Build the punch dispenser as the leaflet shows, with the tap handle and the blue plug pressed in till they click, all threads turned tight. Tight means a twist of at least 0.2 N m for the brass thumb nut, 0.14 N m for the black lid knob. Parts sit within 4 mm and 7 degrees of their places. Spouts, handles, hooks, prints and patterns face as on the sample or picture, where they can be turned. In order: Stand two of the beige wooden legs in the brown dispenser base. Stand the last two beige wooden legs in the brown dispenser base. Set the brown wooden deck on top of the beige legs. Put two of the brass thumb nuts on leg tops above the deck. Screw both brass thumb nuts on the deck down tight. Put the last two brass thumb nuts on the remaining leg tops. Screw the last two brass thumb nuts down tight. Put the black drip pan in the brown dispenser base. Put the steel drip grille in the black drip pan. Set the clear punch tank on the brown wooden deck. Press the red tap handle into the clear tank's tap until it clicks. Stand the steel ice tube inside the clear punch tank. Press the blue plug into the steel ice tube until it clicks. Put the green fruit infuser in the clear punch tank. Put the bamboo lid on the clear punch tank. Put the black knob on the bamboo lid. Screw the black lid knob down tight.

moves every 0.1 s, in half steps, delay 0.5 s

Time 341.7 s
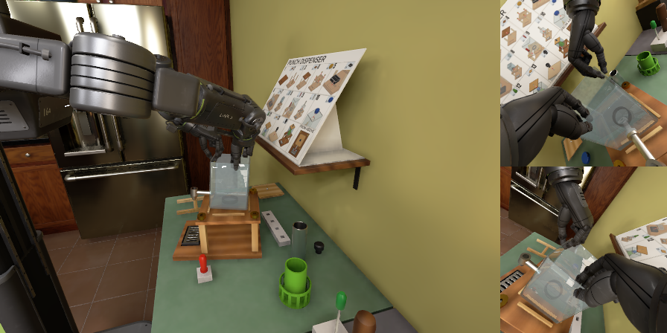C520 R489561419488599507498492600000t514532604i523542605m507542605r492536547l482535543e456498334 L469561438510599507401510497000t512467604i519457605m501456605r492464547l481465543e412492499

R487508491505500493500 L489508492505500493500
R489508492505500493500 L489508494507500493500t502479491i498511495m503511494
R489508492505500493500 L489508494507500495500
R487508491505500495500 L489510494507500495500
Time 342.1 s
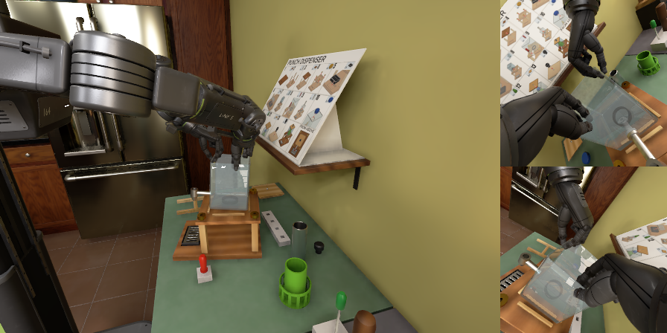C520 R489561419488599508497492600000t514532604i521542605m507542606r492536547l482535543e456498334 L469561438510599508401511497000t512467604i519457605m501456605r492464547l481465543e412493498

R487508491507500495500 L489510494505500493500t501479491m500509495
R487508491507500495500 L489508494505498493500
R491504494505500495500 L491506494
hold
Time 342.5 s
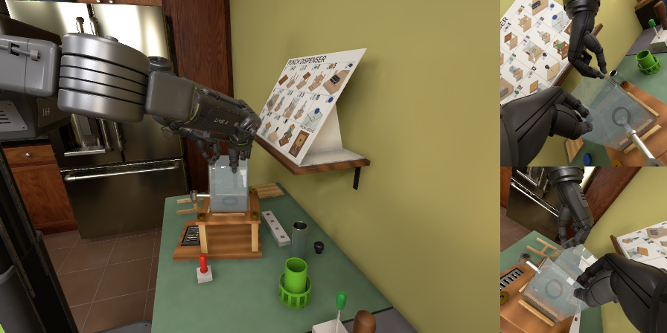C520 R487563417492599511497489599000t514532604i521542605m507542606r492536547l482535543e455499331 L468563436514598511401514498000t512467604i519457605m502456605r492464547l481465543e413494497

hold
R498498502 L498498502
R498498502
hold
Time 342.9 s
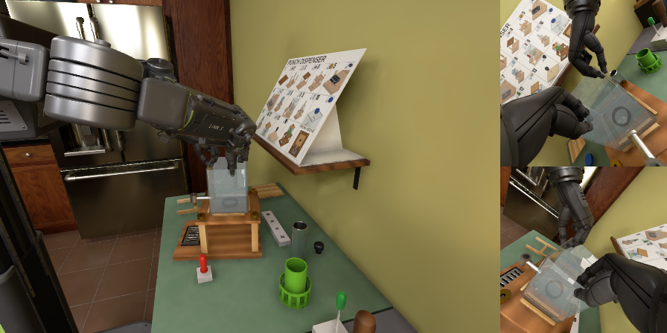C520 R486564416495599515496485599000t513532604i521542605m507542606r492536547l482535543e453501327 L466564435517597515402518498000t513467604i520457605m504456605r492464547l481465543e414496495

L498500502
hold
Ri495488494m498491494
R498500502498500502500t502517493i496490496m498492496 L498502502498502502500t501484493i498509496m500509495
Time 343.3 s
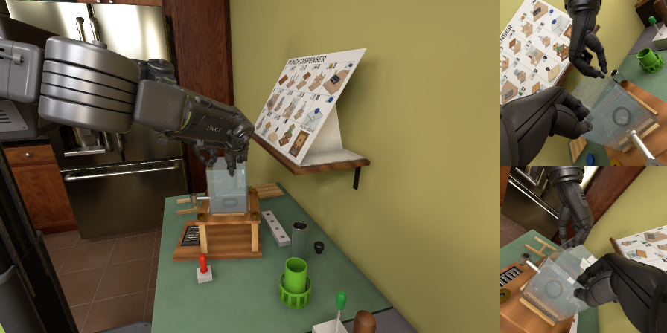C520 R486564415497599516496484599000t513532604i521542605m507542606r492536547l482535543e453501326 L466564435518597516402519498000t512466604i520457605m504456605r492464547l481465543e414497495

Rt501507498i498496499m499497499 Lt500494498i499504499m500503499
Rt499500500i498500500m500501500 Lt500501500i500499500m500499500
Rt499499500i500501500m500501500 Lt500501500
Rt500499500i501504501m500502500 Lt500502500i500498500m500498500
Rt500499499i500504500m500503500 Lt500502500i500498500m500498500
